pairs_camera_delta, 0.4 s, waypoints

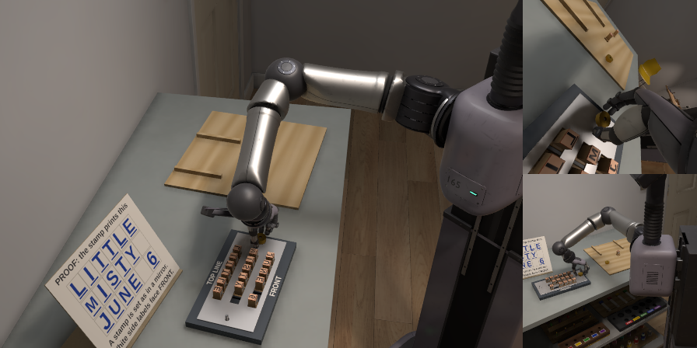R -3 135 1307, 0 80 61, 39 -56 73, 32, tips 13 17 105, 20 62 105, 5 62 105, -8 34 55. Base. Camera 935, 0 -80 -61

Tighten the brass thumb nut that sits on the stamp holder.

position x=+0 y=+0 z=+0 rotation rx=+0.0 ry=+1.8 rz=+1.3 grip=-11 thumb thumb_x=+0 thumb_y=+5 thumb_z=+0 index index_x=+0 index_y=-5 index_z=+0 middle middle_x=+0 middle_y=-5 middle_z=+0 ring ring_x=+0 ring_y=+0 ring_z=+0
